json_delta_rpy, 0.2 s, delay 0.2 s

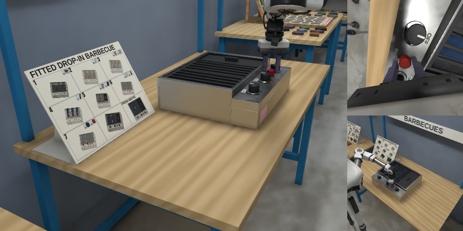R 600 -71 126, 0 1 -100, 86 52 0, 37. Base. Camera 257 1268 543, 47 -78 -42, -86 -51 -2

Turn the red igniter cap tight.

{"arm": {"position": {"x": 0.3, "y": -0.1, "z": 0.1}, "rotation": {"roll": 0.5, "pitch": 0.1, "yaw": 22.8}}}
